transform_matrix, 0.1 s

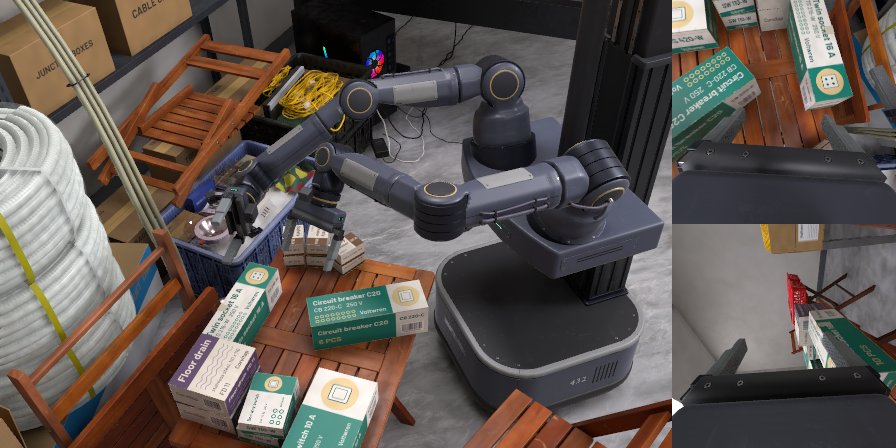R 789 -57 679, 51 86 -2, -1 -2 -100, 110. L 620 12 635, 48 35 -81, 59 -81 0, 110. Camera 805 1098 1684, -17 -73 -66, -95 30 -8
right matrix: 0.858 -0.011 0.514 0.789 -0.514 -0.018 0.857 -0.057 0.000 -1.000 -0.021 0.679; gripper: 0.110
left matrix: 0.653 0.589 0.475 0.620 0.475 -0.808 0.348 0.012 0.589 -0.002 -0.808 0.635; gripper: 0.110

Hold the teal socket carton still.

right matrix: 0.858 -0.011 0.514 0.783 -0.514 -0.017 0.857 -0.054 -0.001 -1.000 -0.021 0.667
left matrix: 0.654 0.589 0.475 0.620 0.480 -0.808 0.342 0.011 0.585 0.004 -0.811 0.634; gripper: 0.094
